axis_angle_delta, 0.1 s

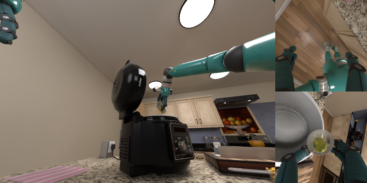R 640 -441 1261, 70 -19 -68, 64 -26 73, 35, tips 0 -27 145, 12 25 146, -12 26 146. L 382 242 1243, 0 0 -100, 0 -100 0, 126, tips 0 75 145, 12 -74 147, -12 -74 147. Camera 160 -29 1053, 79 -38 48, -43 -90 0

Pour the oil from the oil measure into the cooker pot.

right position: 0.2 0.1 -0.2; rotation: -0.83 -0.32 0.45 8.2; gripper: 2.0; thumb: 0.0 1.4 -0.4; index: 0.0 -1.0 -0.3; middle: 0.0 -1.1 -0.3
left position: 0.0 0.0 0.0
